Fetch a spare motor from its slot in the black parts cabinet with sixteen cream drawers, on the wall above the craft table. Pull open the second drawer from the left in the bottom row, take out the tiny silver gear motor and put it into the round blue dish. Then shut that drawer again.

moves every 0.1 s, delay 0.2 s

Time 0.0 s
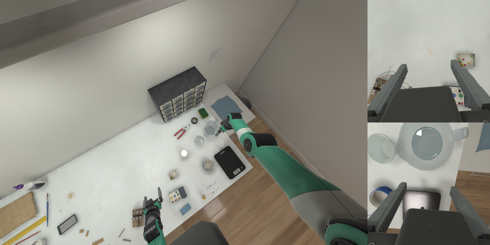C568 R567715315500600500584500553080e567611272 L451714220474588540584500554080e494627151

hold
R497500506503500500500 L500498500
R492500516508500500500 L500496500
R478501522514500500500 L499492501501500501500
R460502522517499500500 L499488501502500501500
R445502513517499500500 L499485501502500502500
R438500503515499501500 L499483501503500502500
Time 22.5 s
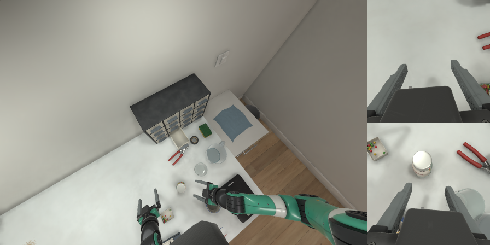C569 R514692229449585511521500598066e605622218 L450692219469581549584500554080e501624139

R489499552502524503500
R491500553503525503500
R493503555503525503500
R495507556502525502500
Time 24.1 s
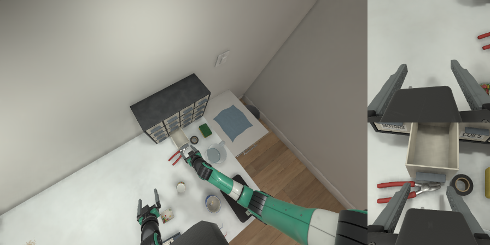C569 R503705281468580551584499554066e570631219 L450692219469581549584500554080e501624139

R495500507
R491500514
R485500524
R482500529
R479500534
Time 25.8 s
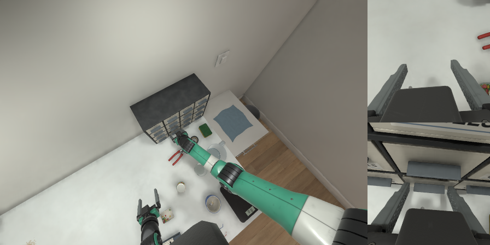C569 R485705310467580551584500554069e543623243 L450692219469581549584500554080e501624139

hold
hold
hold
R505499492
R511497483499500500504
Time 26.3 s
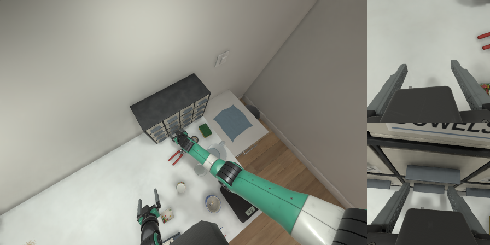C569 R484705311468580551584500554069e542623244 L450692219469581549584500554080e501624139

R519491470
R523486463499500500509
R525481461
R523480464
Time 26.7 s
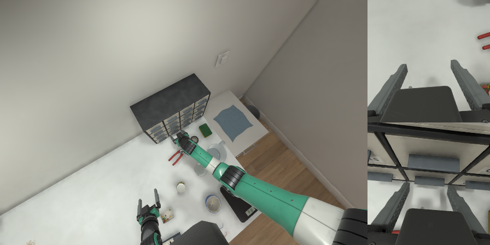C569 R487704307468580550584500554071e547626239 L450692219469581549584500554080e501624139

R519483472500500501500
R513488480
R507493489
hold
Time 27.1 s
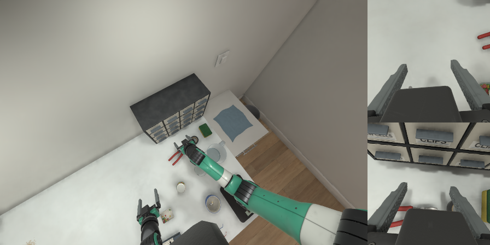C569 R495698295468580550584500554078e560631227 L450692219469581549584500554080e501624139

hold
hold
hold
hold
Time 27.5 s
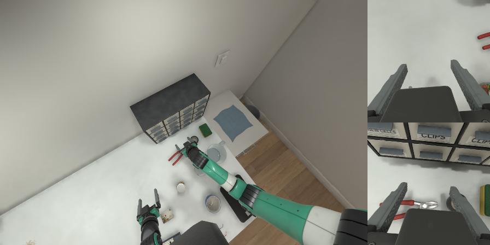C569 R496696292467580550584501554078e563631224 L450692219469581549584500554080e501624139

hold
hold
hold
hold
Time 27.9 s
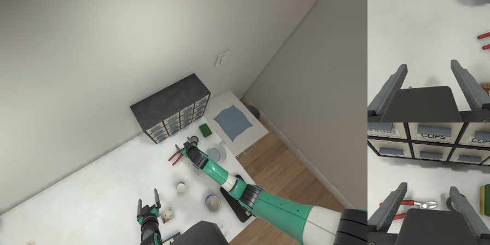C569 R496696292467580550584501554078e563631224 L450692219469581549584500554080e501624139

hold
hold
hold
hold
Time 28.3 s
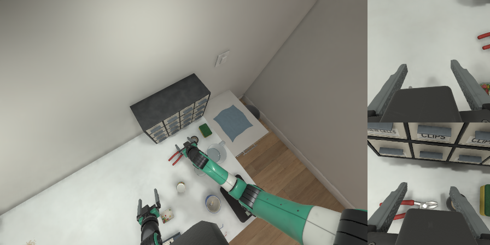C569 R496696292467580550584501554078e563631224 L450692219469581549584500554080e501624139

done
